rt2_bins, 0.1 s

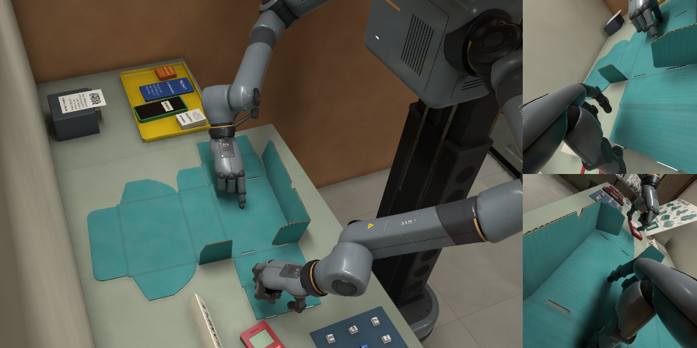R 473 -71 16, 1 2 -100, 20 98 2, 67, tips 17 -12 122, 28 99 125, 6 43 75, -13 40 67. L 523 266 47, 14 -5 -99, -61 78 -12, 36, tips 17 -10 113, 27 -82 114, 6 -44 75, -13 -40 67. Base. Camera 837 774 979, -33 -63 -70, -91 42 5

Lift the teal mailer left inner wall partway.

0 128 128 128 128 128 128 117 128 128 128 128 128 128 128 128 128 128 128 128 127 128 123 127 128 130 159 128 128 128 128 128 128 128 128 128 128 128 128 128 128 128
